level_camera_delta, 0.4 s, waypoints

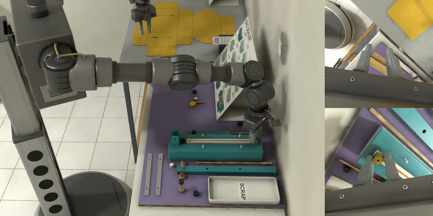R 285 1073 1058, 0 100 0, -67 0 -74, 22. L -138 987 1732, 0 100 0, 90 0 44, 28. Base. Camera 1973, -4 65 76, 100 6 0

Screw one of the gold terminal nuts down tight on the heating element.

R500501501500433500500 L500500500 B500500500
